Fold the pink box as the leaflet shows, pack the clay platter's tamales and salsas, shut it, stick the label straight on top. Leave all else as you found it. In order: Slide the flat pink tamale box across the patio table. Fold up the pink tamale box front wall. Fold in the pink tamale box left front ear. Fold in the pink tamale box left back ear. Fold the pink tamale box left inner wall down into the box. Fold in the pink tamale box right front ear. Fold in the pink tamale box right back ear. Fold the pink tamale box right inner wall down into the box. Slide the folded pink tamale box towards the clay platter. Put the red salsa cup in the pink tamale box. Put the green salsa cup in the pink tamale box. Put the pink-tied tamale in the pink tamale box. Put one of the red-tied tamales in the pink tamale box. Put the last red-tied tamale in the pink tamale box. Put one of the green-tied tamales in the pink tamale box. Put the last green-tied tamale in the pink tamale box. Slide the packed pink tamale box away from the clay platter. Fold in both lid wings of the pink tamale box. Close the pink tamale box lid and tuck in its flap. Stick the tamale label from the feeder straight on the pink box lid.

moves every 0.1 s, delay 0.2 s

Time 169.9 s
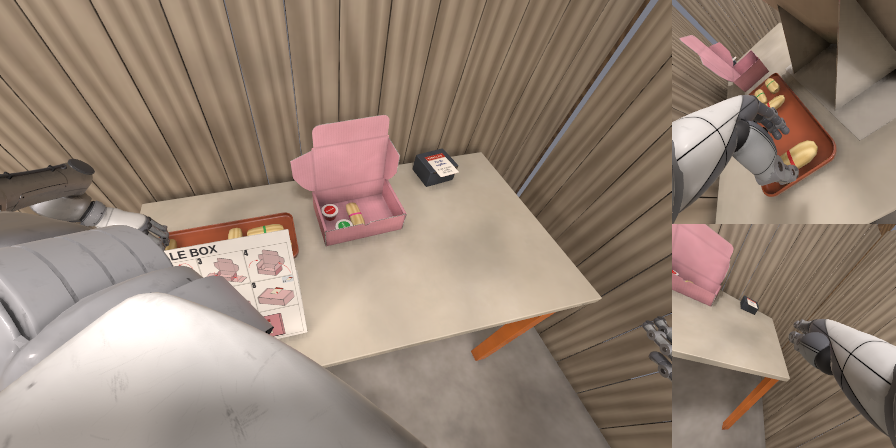C552 R629636272505594534515466593036t530605601i529652609m505662615r481657605e590630159 L368679369500600499402500478052t513483634i525415635m507415636r489414632e371577308 E539552

L504524504
L503520500
L506511500
L510503502
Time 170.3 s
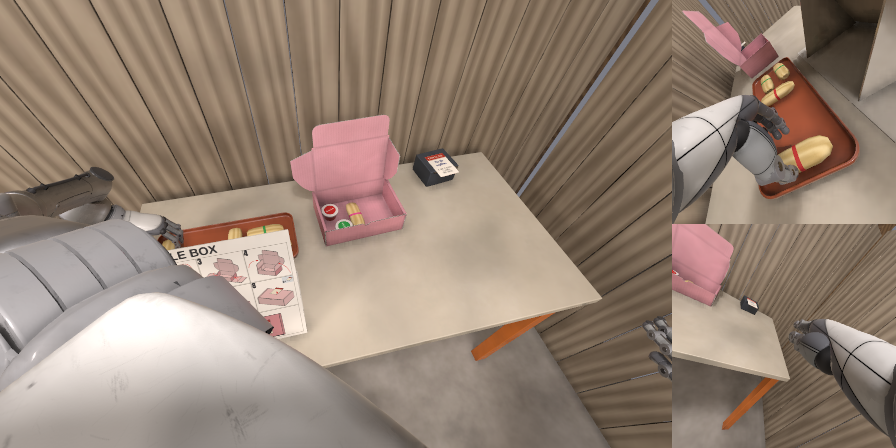C552 R629636272505594534515466593036t530605601i529652609m505662615r481657605e589630158 L371690374501600499404501471052t513483634i525415635m507415636r489414632e377587310 E539552

L512499503500500501500
L512499502t500501500i500499500m500499500r500499500
L507500500e500497502
L500502499t500501500i500499500r500499500
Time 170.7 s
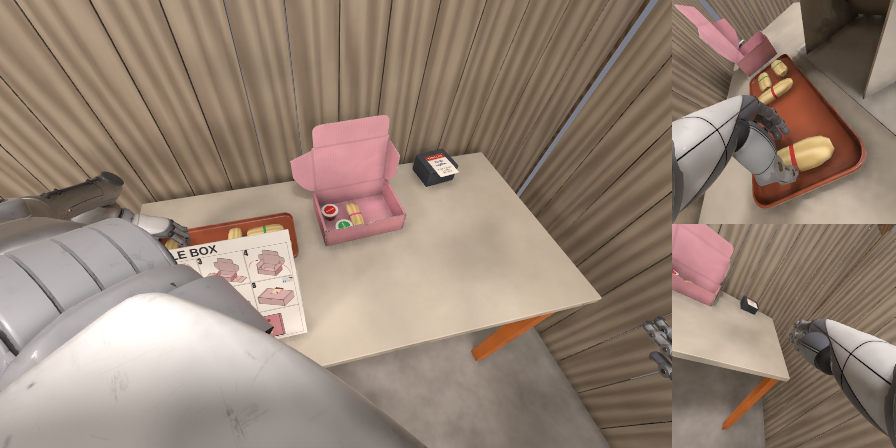C552 R629636272505594534515466593036t530605601i529652609m505662615r481657605e589630159 L375692375500600499404500471053t513484634i525415635m507415636r489414632e377587311 E539552

L495504498t500501500i500498500m500498500r500498500
L495505497t500502500
L496507497
L498508498t500501500
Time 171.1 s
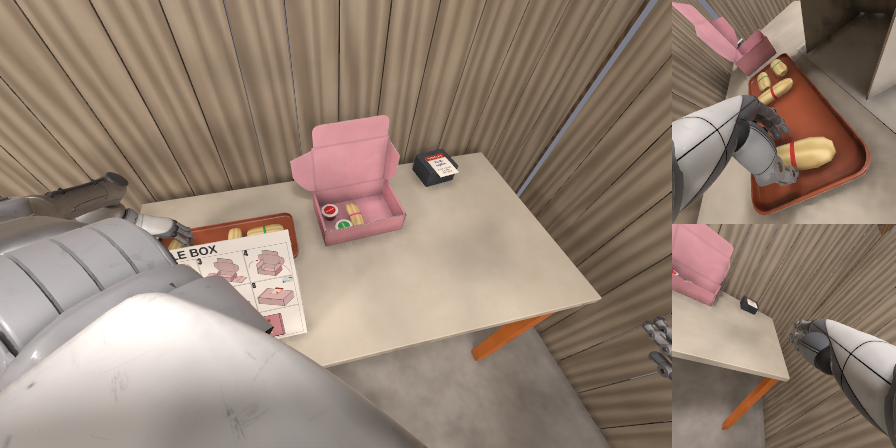C552 R629636272505594534515466593036t530605601i529652609m505662615r481657605e589630159 L375694375500600499404500471056t513486634i525413635m507413636r489412632e378588312 E539552

L500505499t500499500
Lt500499500
hold
Lt501497500i500504500m500504500r500504500
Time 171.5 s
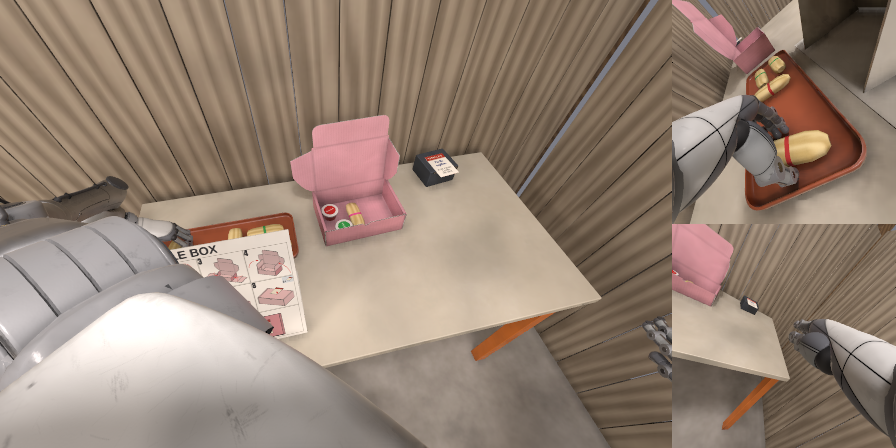C552 R629636272505594534515466593036t530605601i529652609m505662615r481657605e589630159 L374696375500600499404500471057t513486634i525412635m507412636r489412631e379591313 E539552

Lt501493500i500507500m500507500r500507500
Lt502491500i500510500m500511500r500510500
Lt502489500i500510500m500511500r500511500
Lt500501500i500504500m500501500r500501500
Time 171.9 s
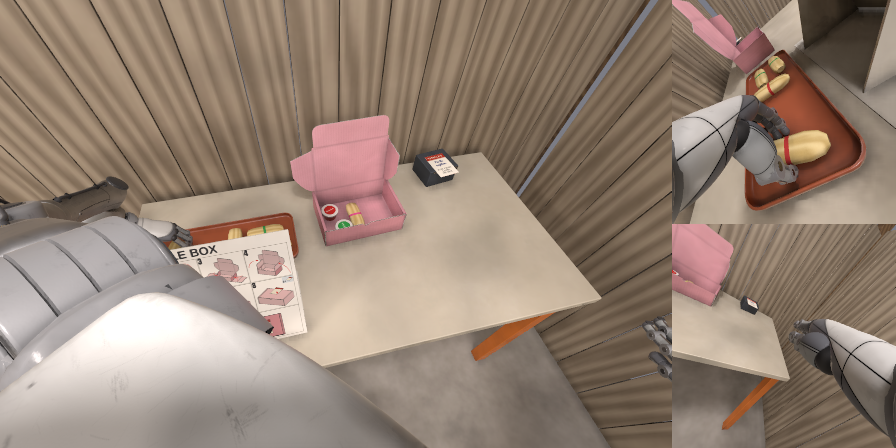C552 R629636272505594534515466593036t530605601i529652609m505662615r481657605e589630159 L374696375500600499404500471046t513481634i525419636m507419636r489418632e380591313 E539552

Lt500496499i500500499m500500499r500501499
Lt501489498i499502499m500500499r500502499
Lt501486497i499504499m500502499
L501495499t500488498m500503499r500502500
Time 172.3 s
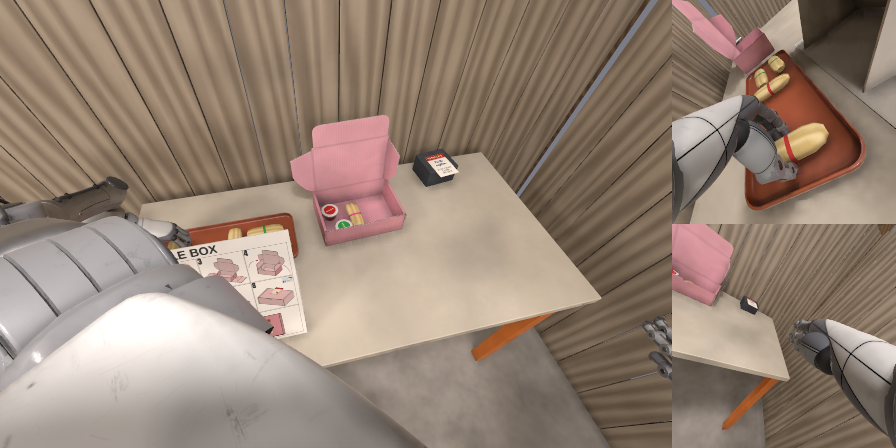C552 R629636272505594534515466593036t530605601i529652609m505662615r481657605e589630159 L374696375500600499404500471040t514478634i525422635m507421635r489421631e380591313 E539552

L501489499t501487498i500508499m500506499
L500479499t500487498
L499469499t500487498r500503499
L499461499t500486498e483464494
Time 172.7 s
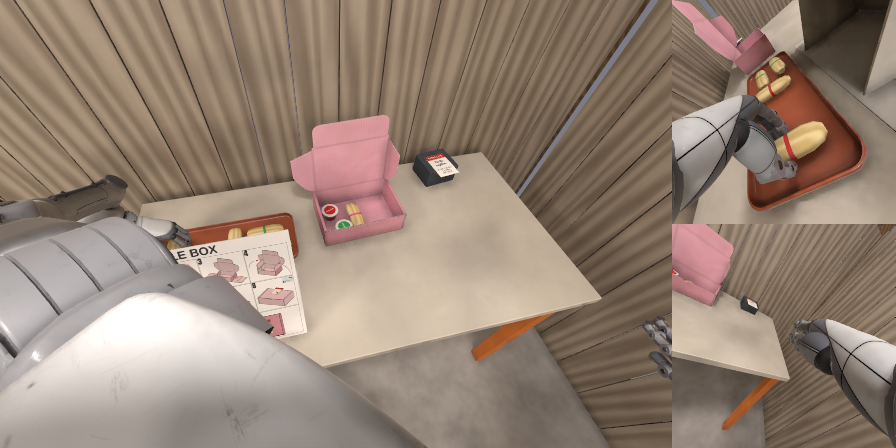C552 R629636272505594534515466593036t530605601i529652609m505662615r481657605e589630158 L374693375500600499404500471039t514478634i525423635m507422635r489421631e377587311 E539552

L500459499t500486498e485461495
L501468499t500485497e490471497
L501484499t500485497
Lt500485497
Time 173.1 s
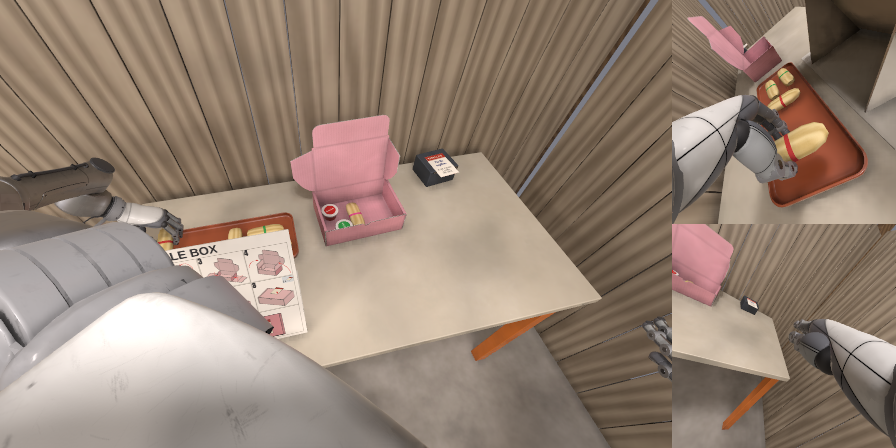C552 R629636272505594534515466593036t530605601i529652609m505662615r481657605e589630159 L374677375499600500404499471039t514478634i525423635m507422635r489421631e371572309 E539552

L500499499t500486497r500502500
Lt500486497
L512497501t500486497
L532494507t500486497
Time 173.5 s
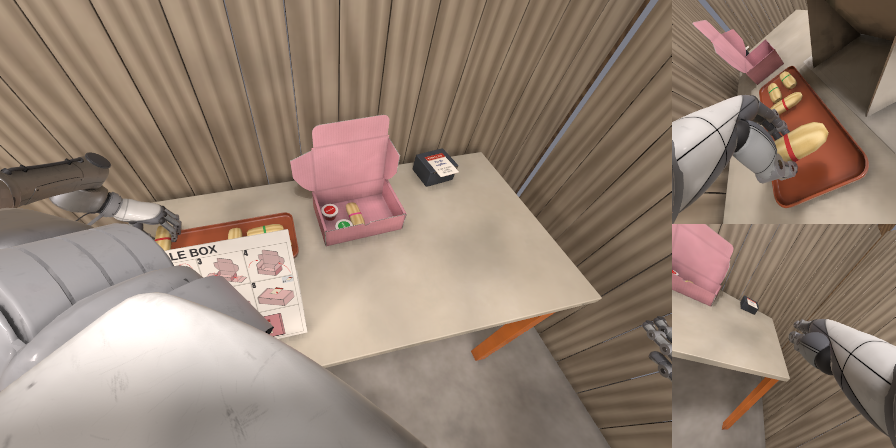C552 R629636272505594534515466593036t530605601i529652609m505662615r481657605e590630159 L374677375500600499404500471039t514478634i525423635m507422635r489421631e371572308 E539552

L548492512t500486497
L553492513t500486497e504485515
L554493513t500486498e506487517
L553492513t500486498e508487519
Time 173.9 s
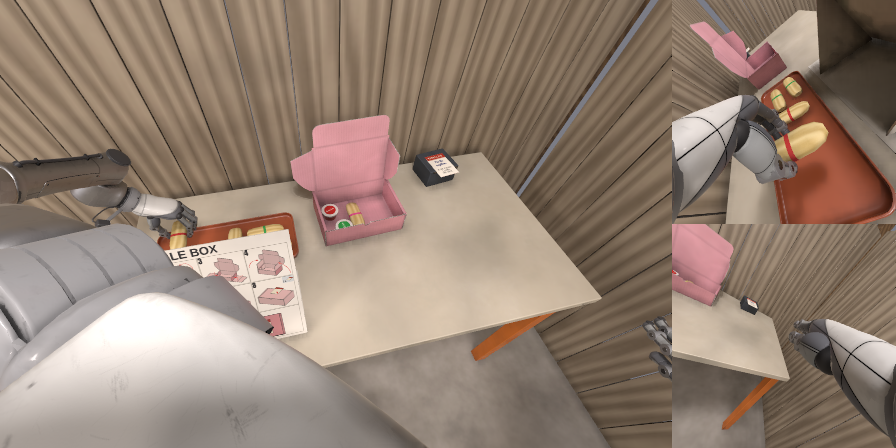C552 R629636272505594534515466593036t530605601i529652609m505662615r481657605e589630159 L393675380499600499404499471039t514478634i525423635m507422635r489421631e371567312 E539552

L553492513t500486498e510489521
L553491513t500486497
L554492513t500486497
L553492512t500486497
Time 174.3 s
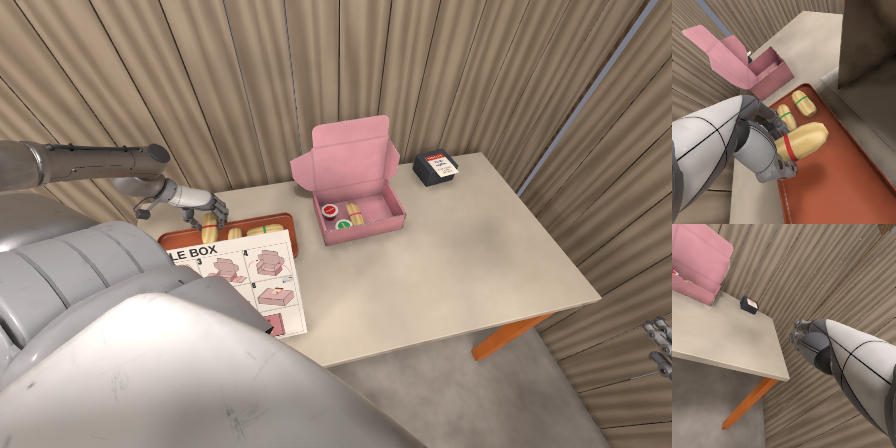C552 R629636272505594534515466593036t530605601i529652609m505662615r481657605e589630159 L415672386499600499404499471039t514478634i525423635m507422635r489421631e375562321 E539552

L553492513t500486497
L553492513t500486497
L553492513t500486497e518500523
L553492512501501499500t500486497e520502524
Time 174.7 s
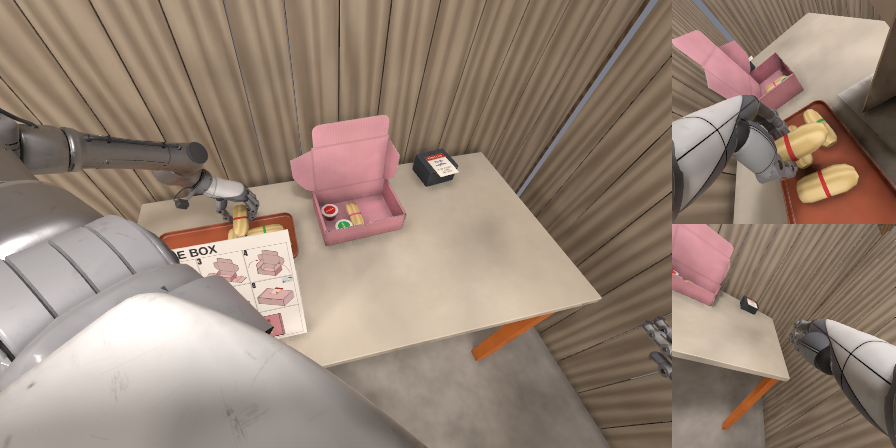C552 R629636272505594534515466593036t530605601i529652609m505662615r481657605e589630158 L434670392499600499404499471039t514478634i525423635m507422635r489421631e381561330 E539552

L553492513t500486498e521507523
L554493513t500486498e521511521
L553495512t500486498e521517518
L553495512t500486497
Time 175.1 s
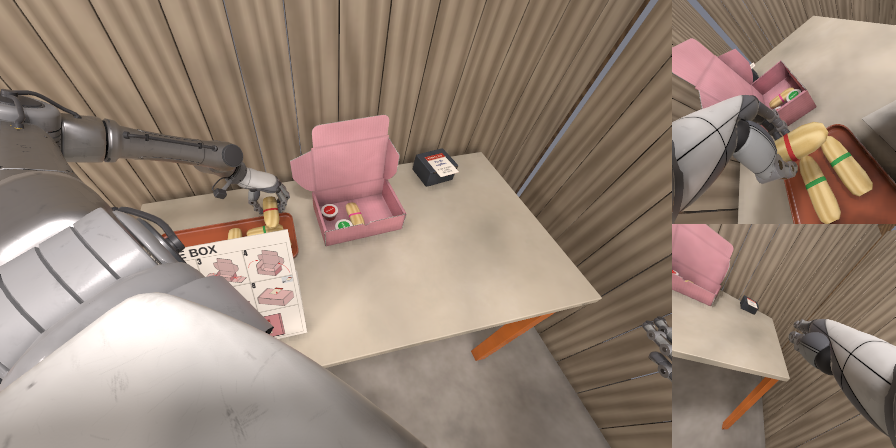C552 R629636272505594534515466593036t531605601i529652609m505662615r481657605e589630158 L456668398500600499404500472039t514478634i525423635m507422635r489421631e389563339 E539552

L553496513t500486497
L554498513t500486497
L554498513t500486497
L553498513t500486497
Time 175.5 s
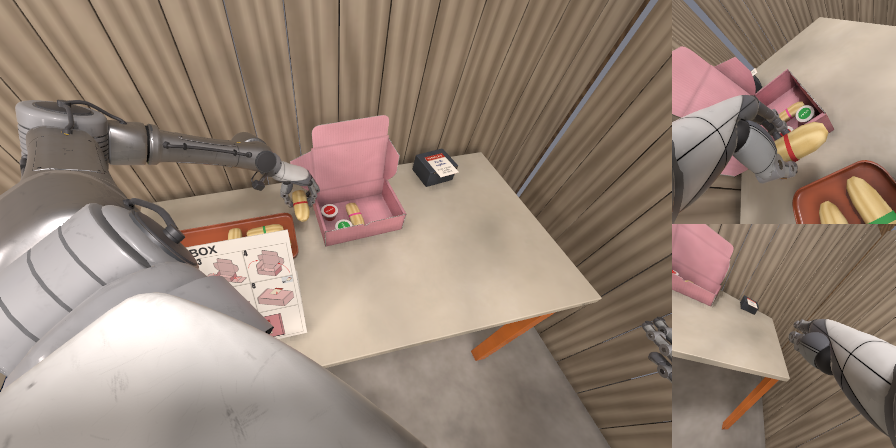C552 R629636272505594534515466593036t530605601i529652609m505662615r481657605e589630158 L478667404500600499404500472039t514478634i525423635m507422635r489421631e399573346 E539552

L553498513t499486497
L553498513t499486497
L553498514t499486497m499505499
L553498514t499486497
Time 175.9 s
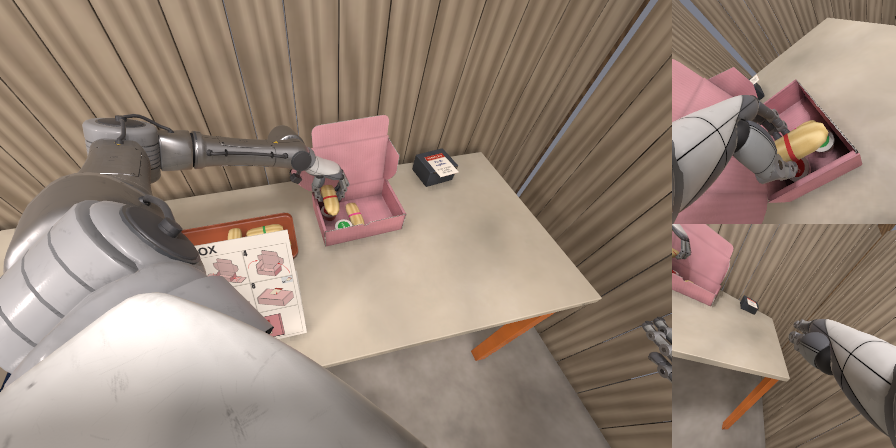C552 R629636271505594534515466593036t530605601i529652609m505662615r481657605e589630158 L503667411500600499404500472039t514478634i525423635m507422635r489421631e414583353 E539552

L553499513501501500500t499486498
L552499512t499486497
L544507510t499486497
L530520507t499486497
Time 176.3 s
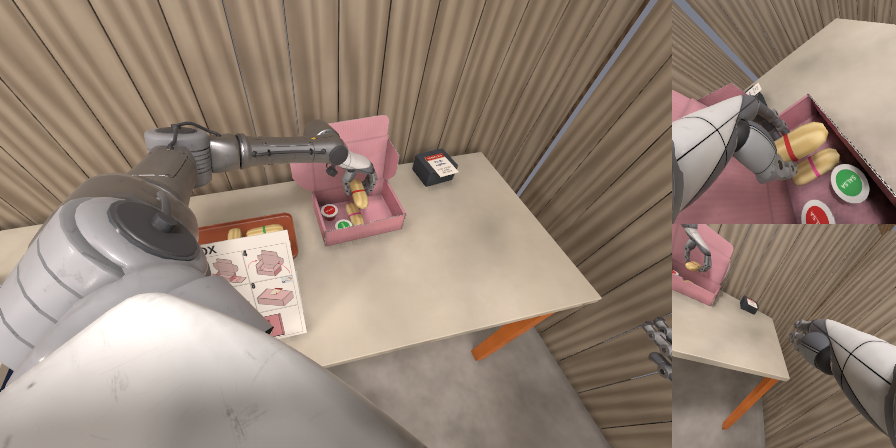C552 R629636271505594534515466593036t530605601i529652609m505662615r481657605e588630158 L522668416500600499404500473039t514478634i525423635m506422636r488421631e433590358 E539552

L516523503t499486497
L505513500t499486497
Lt499486497
Lt499486497
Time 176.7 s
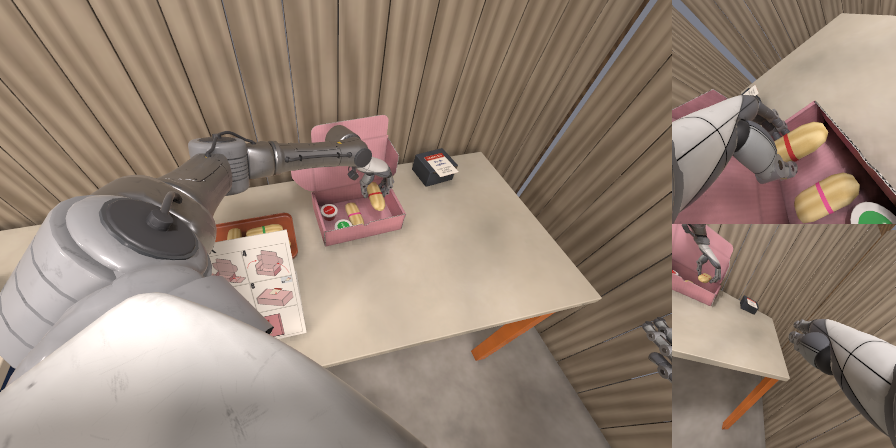C552 R628636271505594534515466593036t530605601i529652609m505662615r481657605e588630158 L531675418500600499404500473039t514478634i525423635m506422636r488421631e444595358 E539552

Lt499486497
Lt499486497
L500501500t499486497
L499512499t499486497e508504500
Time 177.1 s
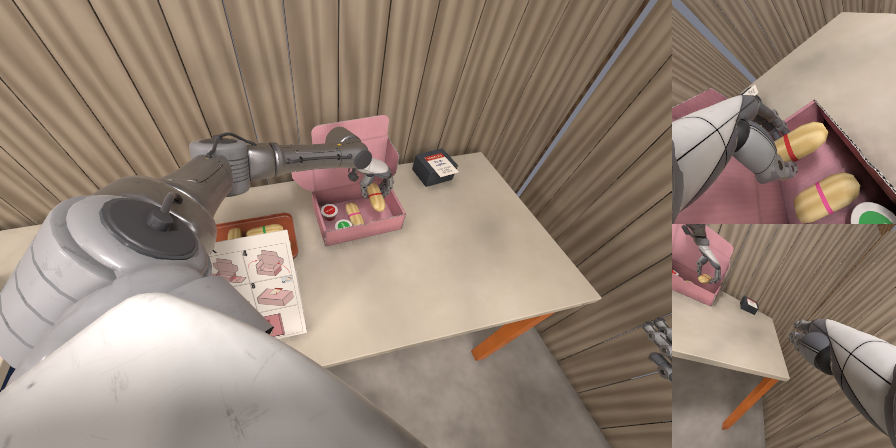C552 R628636271505594534515466593036t530605601i529652609m505662615r481657605e588630158 L531675418500600500404500473039t514478634i525423635m506422636r488421631e444595358 E539552

L499525499t499486497e514509497
L499532499t498486497
L499532499t498486497
L499528498t498486497
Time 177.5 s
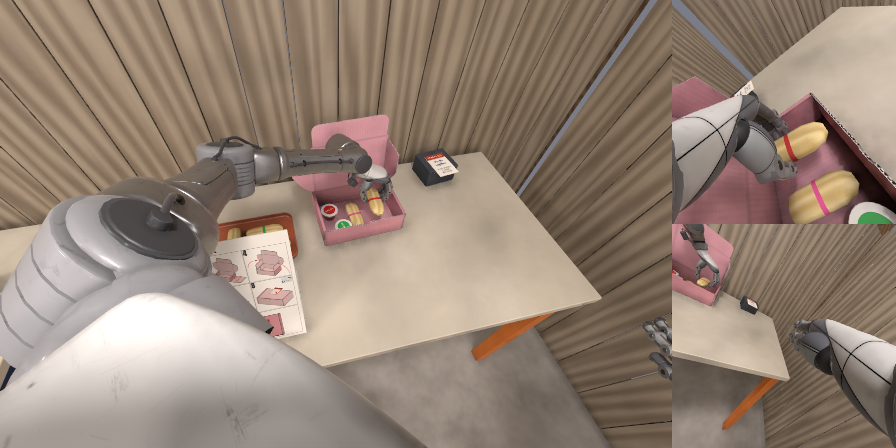C552 R628636271505594534515466593036t530605601i529652609m505662615r481657605e588630158 L531684418500600499404500473039t514478634i525423635m506422636r488421631e449598357 E539552

L499523498t498486497
L499517499t498486497
L499514499t498489498i499505499m500504499
L499508499t499496500i500502500m500501500r500501500
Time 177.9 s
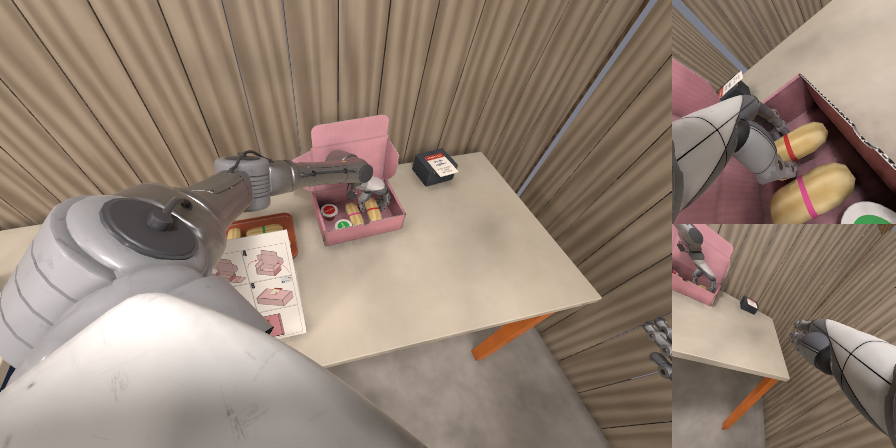C552 R628636271505594534515466593036t530605601i529652609m505662615r481657605e588630158 L530695418500600499404500473039t514478634i525423635m506422636r488421631e455603355 E539552

Lt500501500i500499500m500499500r500499500
hold
Li500499500m500498500r500498500
Lt500501500i500499500
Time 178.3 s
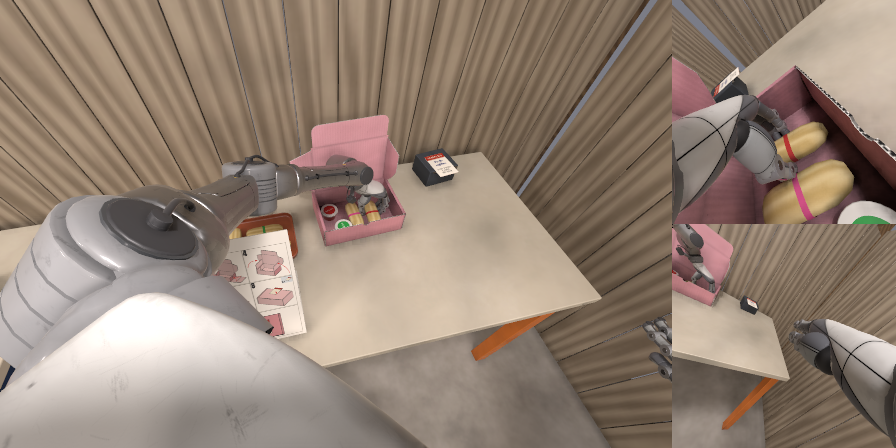C552 R628636271505594534515466593036t530605601i529652609m505662615r481657605e588630158 L530697418500600500404500473042t514480634i525422635m506421635r488420631e457604354 E539552

Lt500503500i500496500m500496500r500497500
Lt499504500i500495500m500495500r500497500
Li500495500
Lm500497501
hold
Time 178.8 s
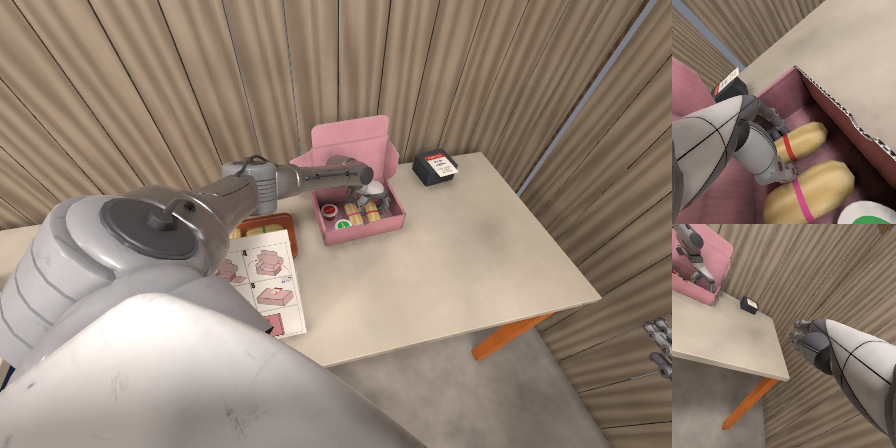C552 R628636271505594534515466593036t530605601i529652609m505662615r481657605e588630158 L530697418500600500404500473049t513483634i525418635m506417635r488417631e457604354 E539552

hold
Li500501500
hold
Lt500501499
L500497499i500501500
L500488499
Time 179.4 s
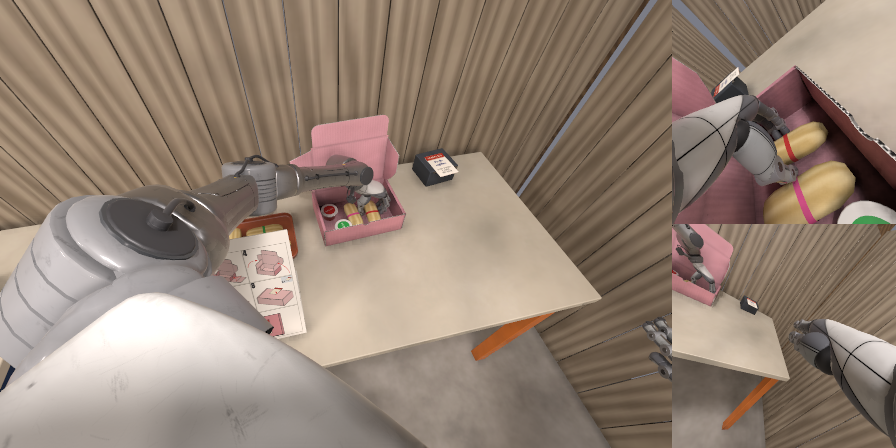C552 R628636271505594534515466593036t530605601i529652609m505662615r481657605e588630158 L530697419500600500404500473050t513483634i525418635m506417635r488417631e457604354 E539552

L499475499t500500501
L499459499t500498501i500499500m500500499
L498448498m500501499
L493445496t500498500e470472512
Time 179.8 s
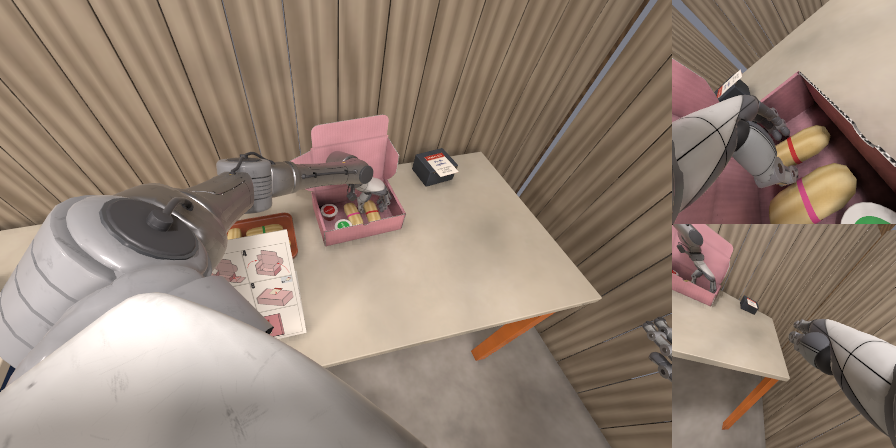C552 R628636271505594534515466593036t530605601i529652609m505662615r481657605e588630158 L530690418500600500404500473051t513484634i525418635m506416636r488417631e450600356 E539552

L484449494i500499500r500499500
L468466488499501500500
L454483483i500499500
L446495479t500501500
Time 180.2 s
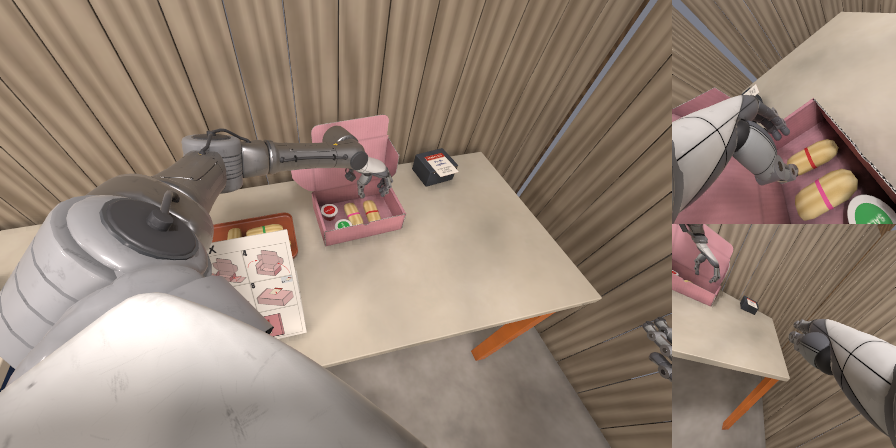C552 R628636271505594534515466593036t530605601i529652609m505662615r481657605e588630158 L526669417500600501404500473049t513482634i525417635m506416635r488416631e434590359 E539552

L445498479499501500500i500499500m500499500r500499500
L444500478
L445500479499501500500t500501500i500499500
L445500479499501500500
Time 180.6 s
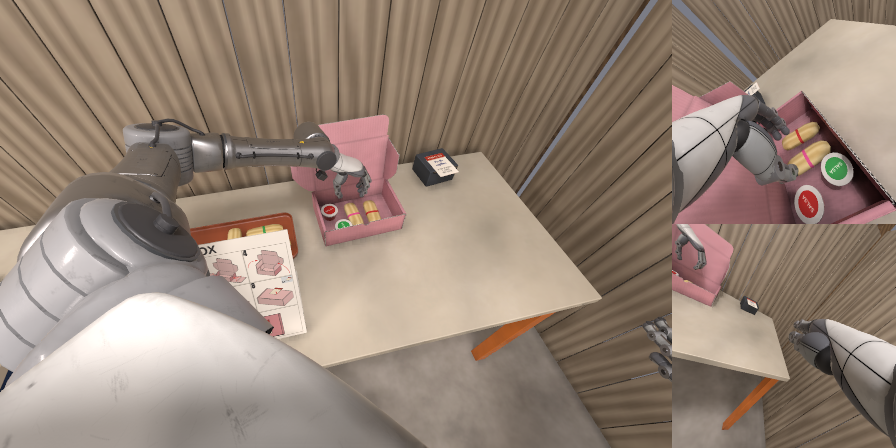C552 R629636271505594534515466593036t531605601i529652609m505662615r481657605e589630158 L505667409500600500403500474050t513482634i525416635m506416635r488415631e414583353 E539552

L445500479499502500500i500499500m500499500r500499500
L445500479e468470485
L445501479t500501500e472470485
L445502480499501500500e475473484
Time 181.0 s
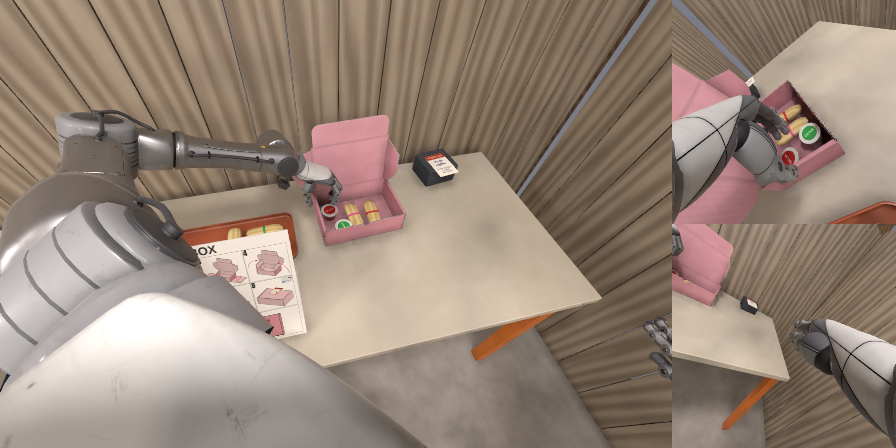C552 R629636271505594534515466593036t530605601i529652609m505662615r481657605e589630158 L483667400500600500403500476052t513483634i525415635m506415635r488415631e398572346 E539552

L445503480e477476483
L445505481e479481483
L445507481500501500500
L446509481
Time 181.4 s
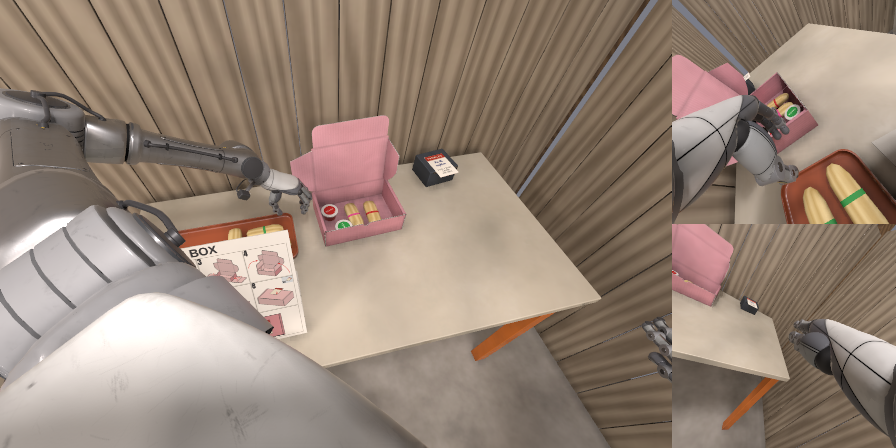C552 R629636272505594534515466593036t530605601i529652609m505662615r481657605e589630158 L458668391500600500403500477053t513484634i525415635m506415635r488414631e388561339 E539552

L446510482499501501500
L446511482499501501500
L446511482
L446511482499501500500e484508476
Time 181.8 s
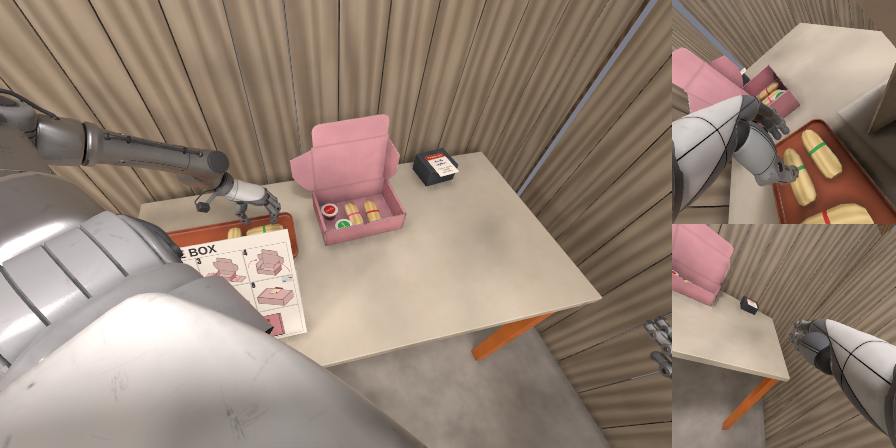C552 R629636272505594534515466593036t530605601i529652609m505662615r481657605e589630158 L438672385500600500402500478053t513484634i525415635m506415635r488414631e380559329 E539552

L449510483e487508479
L467506488500501500500
hold
hold
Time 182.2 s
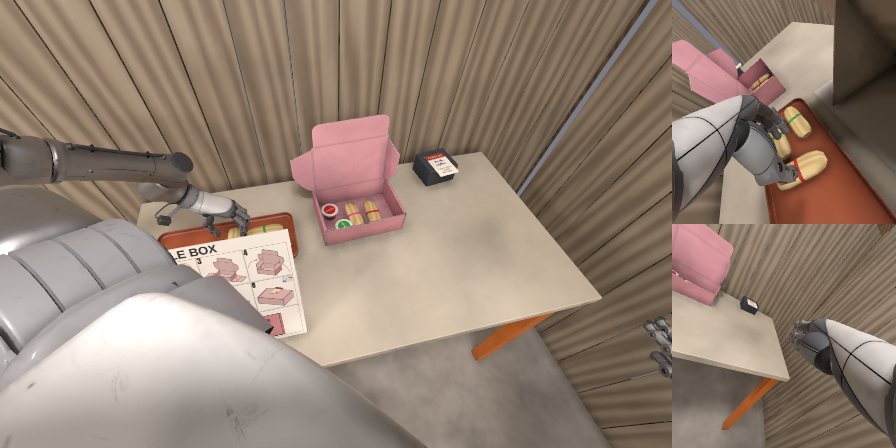C552 R629636272505594534515466593036t530605601i529652609m505662615r481657605e590630159 L417676378501600499402501479053t513484634i525415635m506415635r488414631e375562320 E539552

hold
L500499499
hold
hold
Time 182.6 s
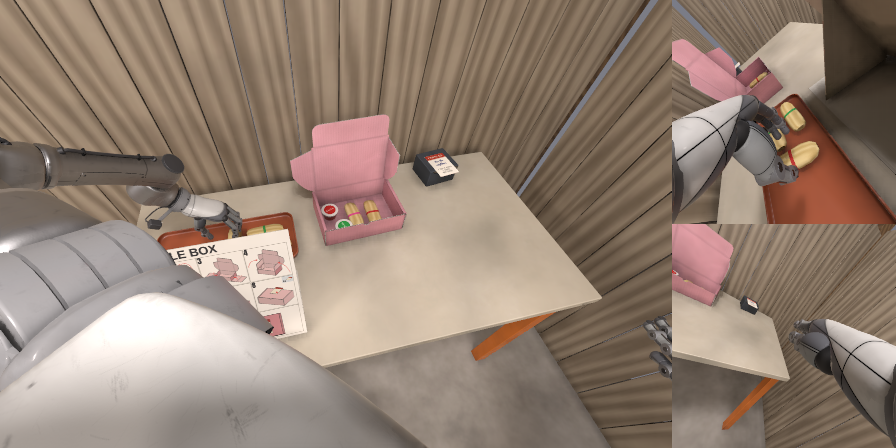C552 R629636272505594534515466593036t530605601i529652609m505662615r481657605e589630159 L416677378500600500402500480053t513484634i525415635m506415635r488414631e374562320 E539552

hold
L500499498
hold
hold
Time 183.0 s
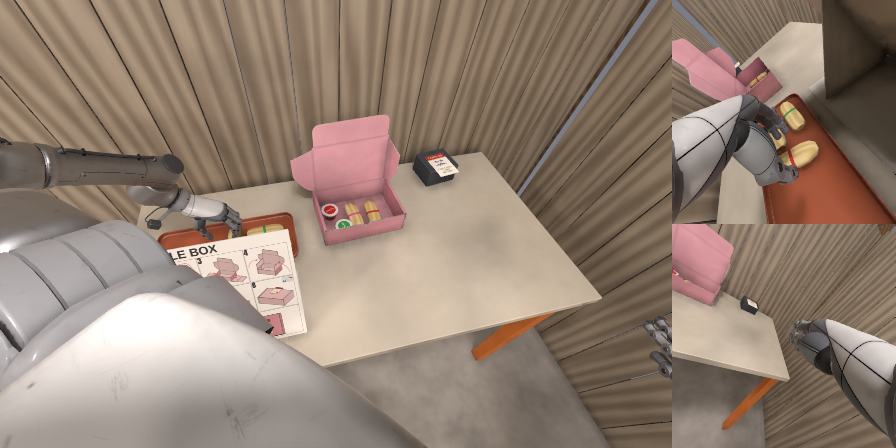C552 R629636272505594534515466593036t530605601i529652609m505662615r481657605e589630159 L416677378500600500402500480053t513484634i525415635m506415635r488414631e374562320 E539552

L500499499
L500505505500499500500
L500516514500498500500
L501525517500498500500
L501528513
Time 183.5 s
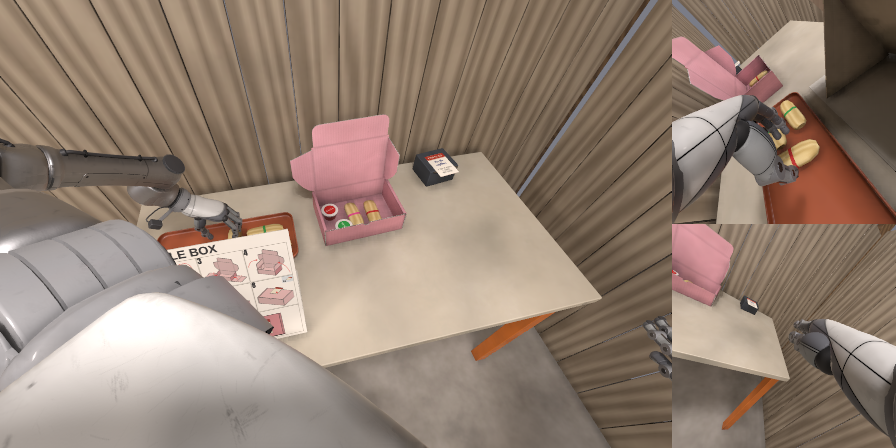C552 R629636272505594534515466593036t530605601i529652609m505662615r481657605e589630159 L416680381500600499402500478053t513484634i525415635m506415635r488414631e376567321 E539552

L500526506501499501500
L500523501
L501519498
L501515498
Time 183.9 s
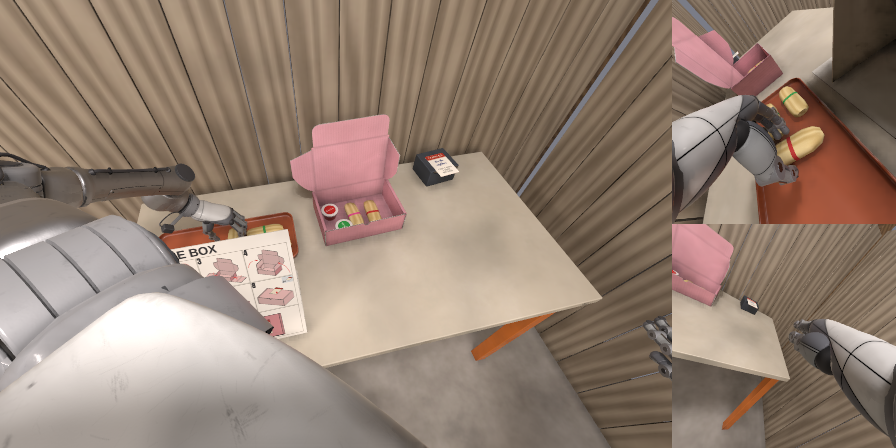C552 R629636272505594534515466593036t530605601i529652609m505662615r481657605e589630158 L416691384500600499403500477053t513484634i525415635m506415635r488414631e380580321 E539552

L500510499500500500500e506509503
L500505499
L500501499
hold
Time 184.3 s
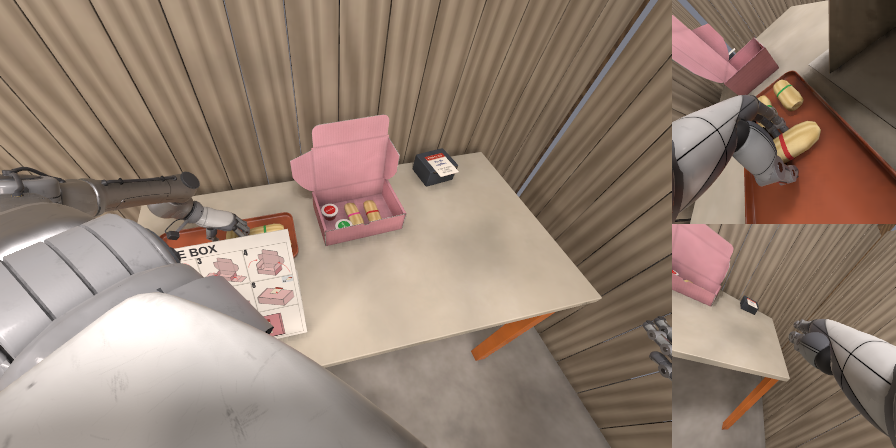C552 R629636272505594534515466593036t530605601i529652609m505662615r481657605e589630159 L416696384500600499403500477053t513484634i525415635m506415635r488414631e382584322 E539552

Lt501496500i500503500m500503500r500503500
Lt501493500i500507500m500507500r500507500
Lt502490500i500510500m500510500r500510500
Lt502489500i500511500m500511500r500511500
Lt500498500i500501500m500499500r500504500
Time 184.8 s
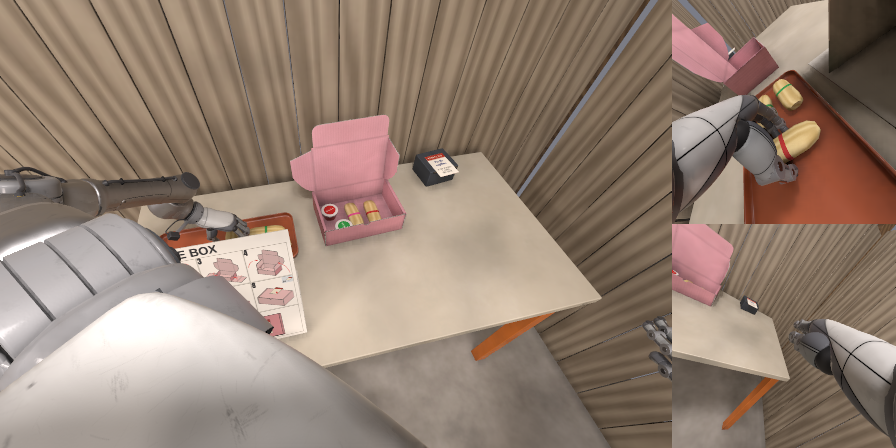C552 R629636272505594534515466593036t530605601i529652609m505662615r481657605e589630159 L416696384500600499403500477042t514479634i525421635m506421635r488421631e382584322 E539552

Lt500491498i499502499m500499499
Lt501485497i499504499m500499499
Lt501485497i499506499m500502499
L500496499t501485497i499509498m500505499
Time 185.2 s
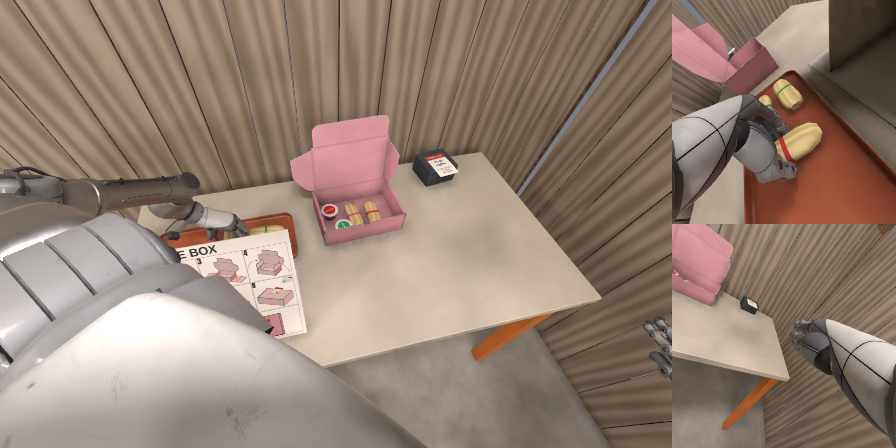C552 R629636272505594534515466593036t530605601i529652609m505662615r481657605e589630159 L416696384500600499403500477041t514478634i525421635m506421635r488423632e381584322 E539552

L500490499t501486497
L500479500t501486497
L500468499t501485497r500503499
L500461499t501485497
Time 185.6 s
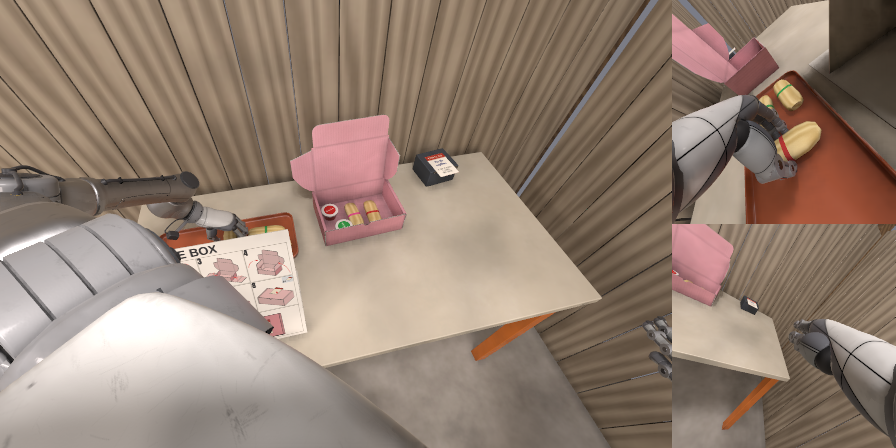C552 R629636272505594534515466593036t530605601i529652609m505662615r481657605e589630158 L416694384500600499403500477039t514477634i525422635m506422635r488422632e380581321 E539552

L500460498t501485497
L501469499t501485497e495469502
L501484499t501485497
L500495499t500485497
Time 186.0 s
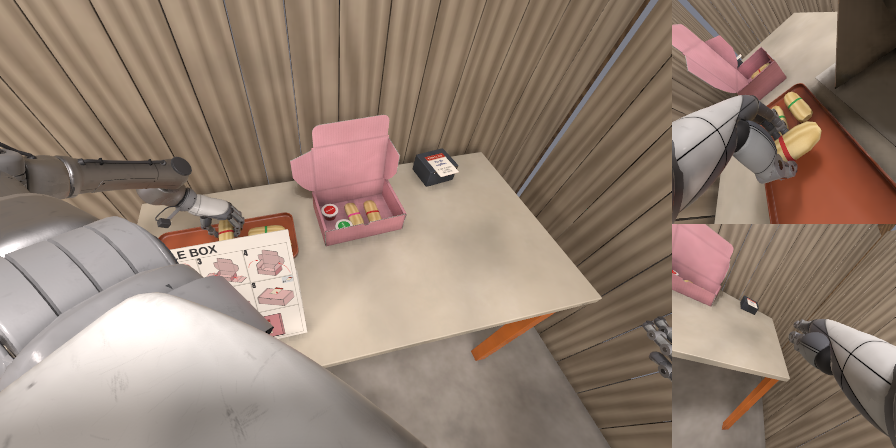C552 R629636272505594534515466593036t530605601i529652609m505662615r481657605e589630159 L416679384500600500403500477039t514477634i525422635m506422635r488423631e376566322 E539552

Lt500485497
Lt500485497i500508499
L511496502t500485497
L529492508t500485497
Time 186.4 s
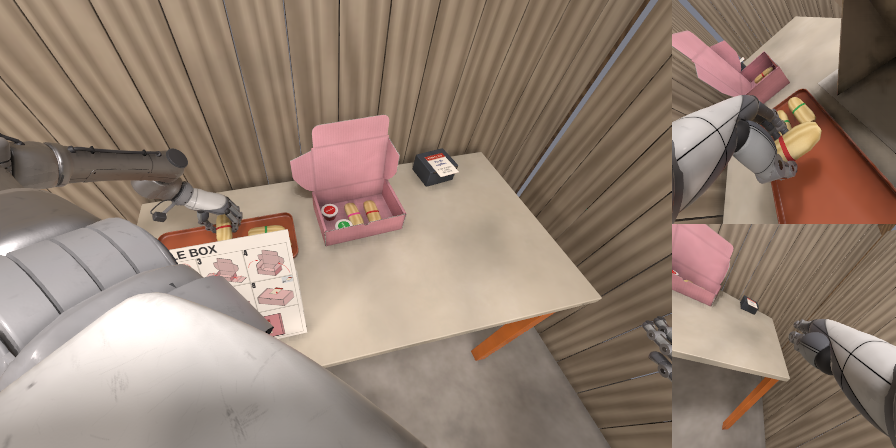C552 R629636272505594534515466593036t530605601i529652609m505662615r481657605e589630158 L416677384500600499403500477039t514477634i525422635m506422635r488423631e376565322 E539552

L544489513t500485497
L549487514500499500500t500485497
L549487514t500485497
L549487513501499500500t500485497e518494524
